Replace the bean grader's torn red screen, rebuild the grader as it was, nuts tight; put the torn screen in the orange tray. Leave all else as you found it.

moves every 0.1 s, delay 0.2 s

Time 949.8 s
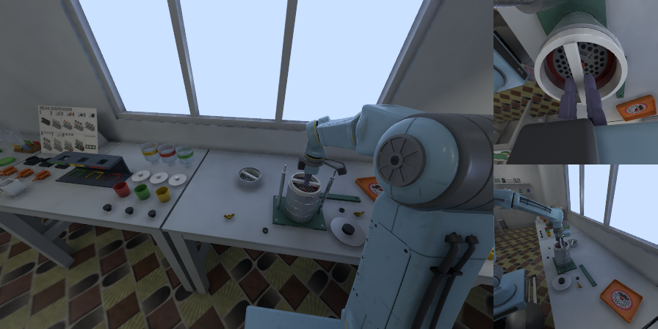C537 R560610362500600500523500597011e557530285

hold
R500502500
R500504500
R500505500
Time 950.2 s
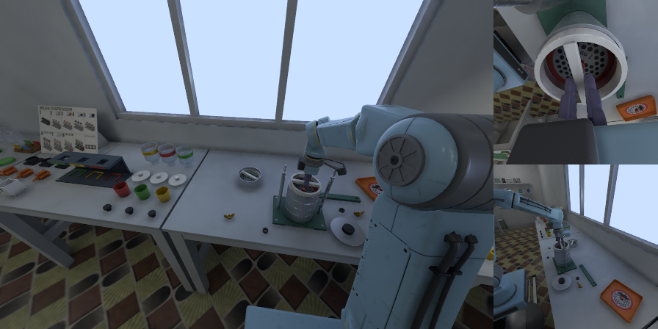C537 R560610362500600500523500597011e558530286

R500505500
R500505500
R500505500
R500505500
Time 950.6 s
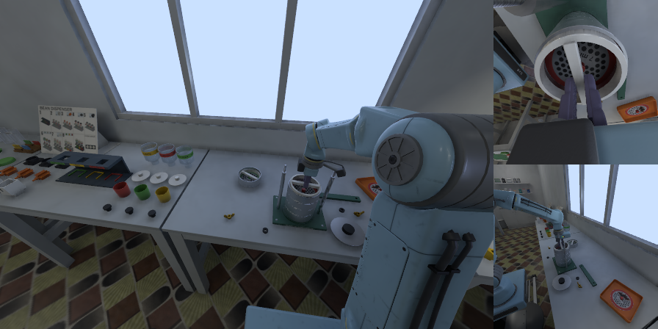C537 R560612362500600500523500597011e558530286

R500505500
R500505500
R500505500
R500505500
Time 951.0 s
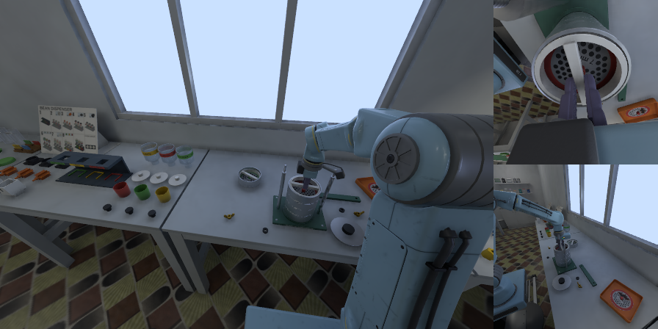C537 R560615362500600500523500597011e558530287

R500505500
hold
R500503500
hold
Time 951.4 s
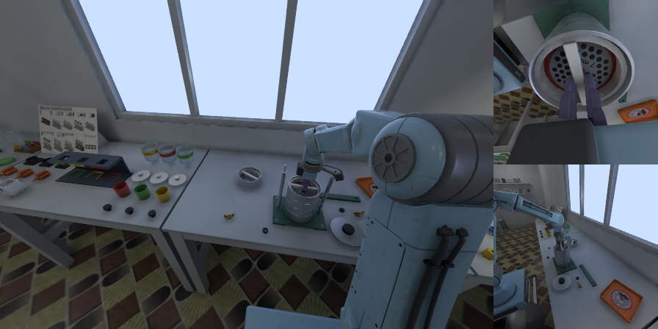C537 R560616362500600500523500597011e558531288

R500500500
hold
hold
hold
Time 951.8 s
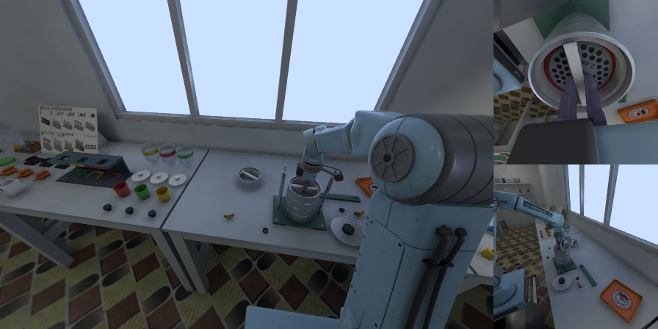C537 R560616362500600500523500597011e558531288

hold
hold
R500500500500500500511
hold
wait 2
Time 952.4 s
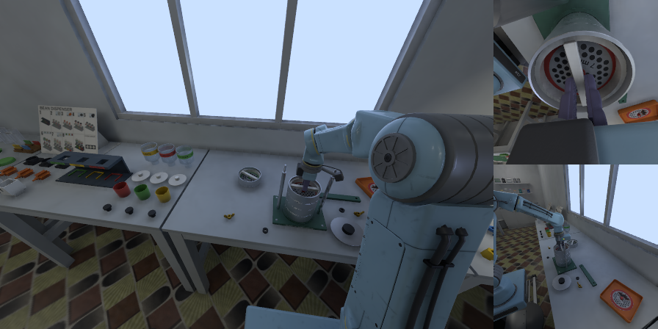C537 R560616362500600500523500597020e558531288

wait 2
R500496499
R500491497
R499485498
R499482501500501500496
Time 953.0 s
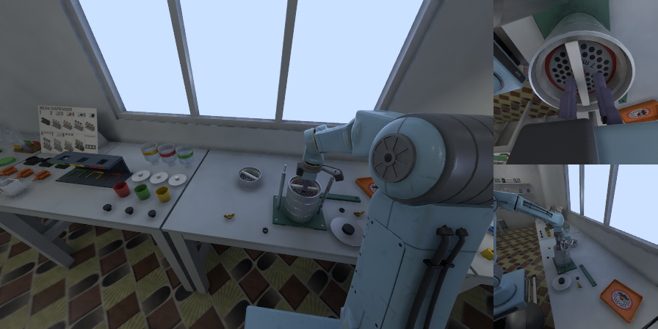C537 R560615361500600500523500597022e558530287

R495479508500503500500
R490479516500505500500
R480489529500507500500
R471502538500508500500
